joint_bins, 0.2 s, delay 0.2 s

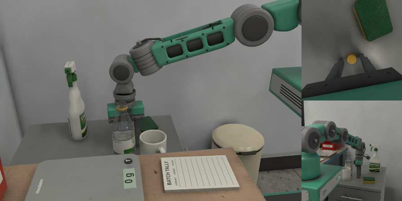R joints -80 80 12 23 0 65 -103, 169 650 16, 0 0 -100, 6 -100 0, 52. Torso joints 431. Camera -662 657 565, 90 -9 -43, -11 -99 -2

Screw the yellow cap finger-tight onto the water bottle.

128 129 127 127 128 128 128 28 128
